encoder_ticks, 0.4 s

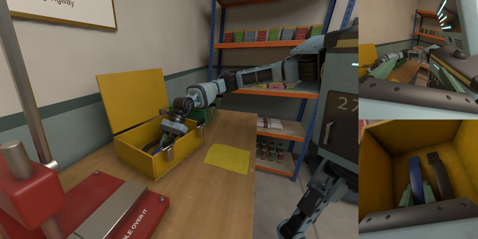R joints 77 56 -76 79 -93 39 -15, 623 -353 27, 56 35 -75, 53 -85 0, 24. L joints 77 21 -14 105 -51 84 -26, 349 85 474, -41 -91 -7, -91 42 -5, 110. Torso joints 492. Camera 748 196 390, -31 -87 -38, -94 34 -2
2929,2686,1181,2948,991,2489,1881,24,2920,2284,1884,3243,1471,3002,1753,110,492

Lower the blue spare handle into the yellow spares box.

2928,2685,1182,2946,991,2488,1879,38,2919,2284,1884,3242,1470,3002,1753,110,492
